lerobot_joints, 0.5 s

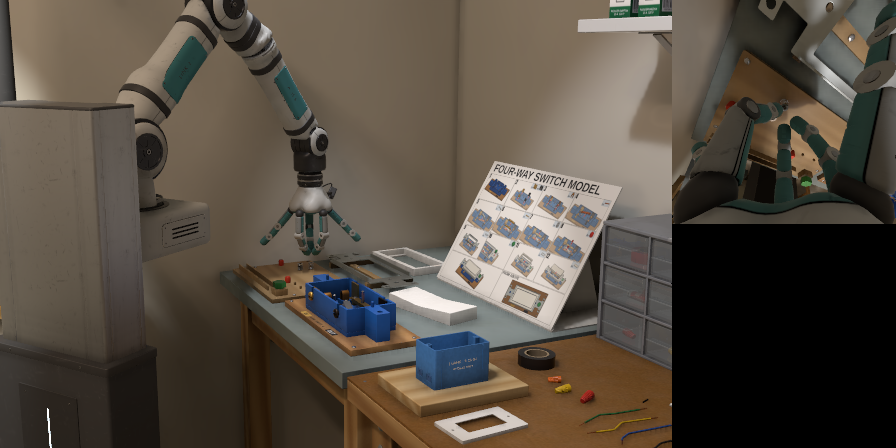R joints 8 35 107 0 38 136, 572 -70 52, 0 0 -100, -81 -59 0, 16, tips 0 -16 147, 113 -37 129, 9 13 146, -9 13 146, -110 -35 132. Torso joints 777. Base. Camera -1103 -1153 521, 84 51 -20, 52 -86 -1
{"j1.pos": 7.9, "j2.pos": 35.4, "j3.pos": 106.8, "j4.pos": 0.1, "j5.pos": 37.8, "j6.pos": 135.8, "grip.pos": 10, "thumb_x.pos": 0.0, "thumb_y.pos": -16.4, "thumb_z.pos": 146.6, "index_x.pos": 112.8, "index_y.pos": -36.5, "index_z.pos": 129.2, "middle_x.pos": 9.5, "middle_y.pos": 12.6, "middle_z.pos": 146.4, "ring_x.pos": -9.1, "ring_y.pos": 13.0, "ring_z.pos": 146.4, "little_x.pos": -109.6, "little_y.pos": -35.4, "little_z.pos": 132.2, "t1.pos": 777.4, "forward.pos": 0.0, "left.pos": 0.0, "turn_left.pos": 0.0}

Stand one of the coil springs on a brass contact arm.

{"j1.pos": 8.0, "j2.pos": 36.9, "j3.pos": 106.7, "j4.pos": 0.1, "j5.pos": 36.4, "j6.pos": 135.3, "grip.pos": 15, "thumb_x.pos": 0.0, "thumb_y.pos": -21.4, "thumb_z.pos": 146.6, "index_x.pos": 113.0, "index_y.pos": -36.7, "index_z.pos": 129.4, "middle_x.pos": 12.5, "middle_y.pos": 16.6, "middle_z.pos": 146.4, "ring_x.pos": -12.1, "ring_y.pos": 17.0, "ring_z.pos": 146.4, "little_x.pos": -113.2, "little_y.pos": -36.5, "little_z.pos": 128.5, "t1.pos": 777.4, "forward.pos": -0.1, "left.pos": -0.1, "turn_left.pos": 0.0}
